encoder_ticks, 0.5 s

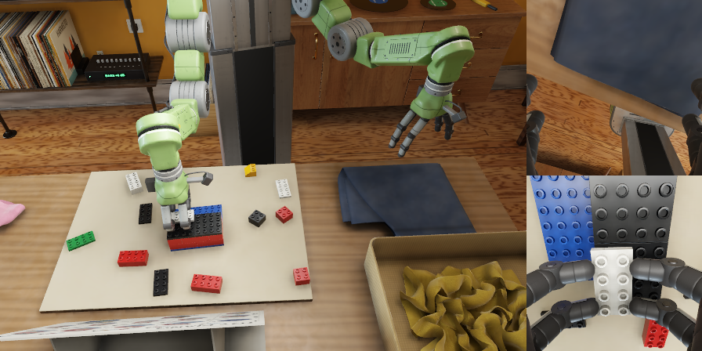R joints 15 3 25 91 106 164 97, 473 -302 76, 1 0 -100, 99 -12 1, 26, tips 18 -22 130, 18 20 130, -18 20 130, -18 -21 130. L joints 21 -29 84 60 115 154 -164, 427 327 143, 0 0 -100, 20 -98 0, 126, tips 18 74 147, 18 -74 147, -18 -74 147, -18 74 147. Torso joints 727. Base. Camera 1120 -236 824, -69 15 -71, 23 97 -2
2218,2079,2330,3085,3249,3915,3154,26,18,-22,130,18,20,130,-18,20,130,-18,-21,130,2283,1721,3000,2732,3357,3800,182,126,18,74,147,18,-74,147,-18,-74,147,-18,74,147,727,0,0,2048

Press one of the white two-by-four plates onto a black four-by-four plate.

2219,2094,2299,3091,3265,3898,3178,11,18,-17,128,18,12,126,-18,11,126,-18,-11,125,2283,1721,3000,2732,3357,3800,182,126,18,74,147,18,-74,147,-18,-74,147,-18,74,147,727,0,0,2048
